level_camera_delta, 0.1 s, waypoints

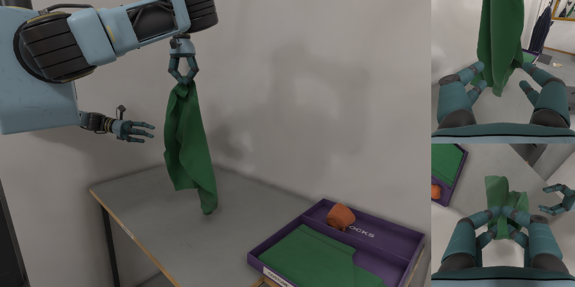R -110 21 888, 0 100 0, -98 0 20, 0, tips 19 -10 128, 19 5 128, -19 9 129, -19 -10 129. L -279 222 950, 96 21 -19, -20 0 -98, 61, tips 18 39 131, 19 -38 131, -19 -38 131, -19 38 131. Base. Camera 574, -1 27 96, 100 3 0

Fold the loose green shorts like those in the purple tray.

R499500502501499500500t500513494i500481489m500477487r500524487 L499500500500500500501t500499500i500500500m500500500r500499500 B501500500
